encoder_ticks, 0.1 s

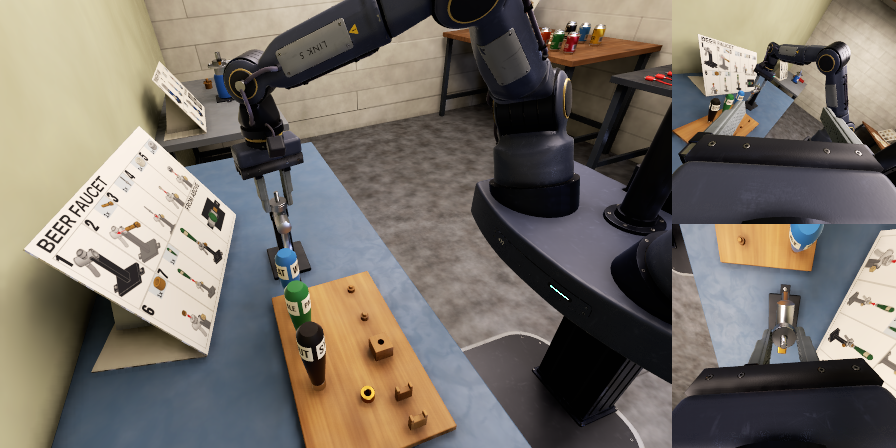R joints -33 59 -68 75 -144 -69 -128, 561 -250 968, 0 0 -100, 99 17 0, 33. L joints -31 -10 -69 119 54 91 81, 321 233 1191, 32 -95 -7, -84 -31 44, 110. Torso joints 531. Base. Camera 610 324 1320, -21 -78 -59, -95 31 -7
1673,2714,1275,2907,407,1258,596,33,1696,1940,1267,3401,2662,3088,2970,110,531,0,0,2048

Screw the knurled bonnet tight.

1658,2751,1216,2908,469,1233,888,27,1696,1940,1266,3400,2663,3089,2970,110,531,0,0,2048
